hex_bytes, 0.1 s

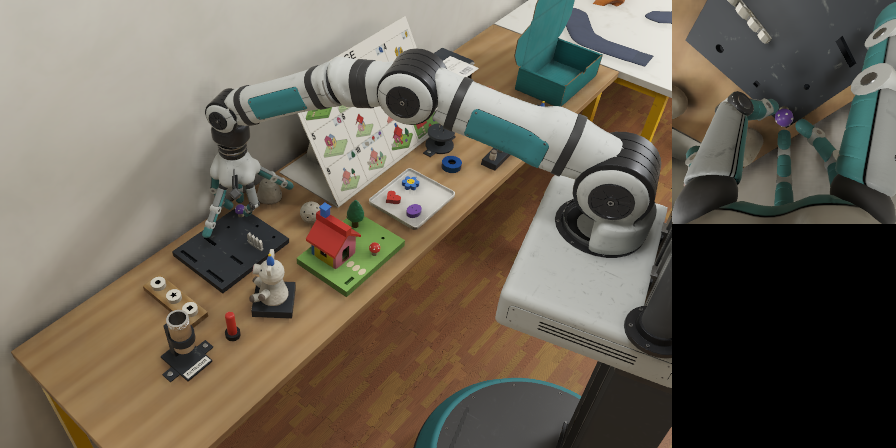R -213 1038 1123, 0 100 -1, -68 0 73, 32, tips 0 -24 146, 113 -37 129, 14 19 147, -14 20 147, -113 -37 129. Base. Camera 1083, 0 70 72, 100 0 0

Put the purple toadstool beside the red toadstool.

7FD7FD80C800800800D7E80081A8008008008007F07EA8028117EA802800800800800800800
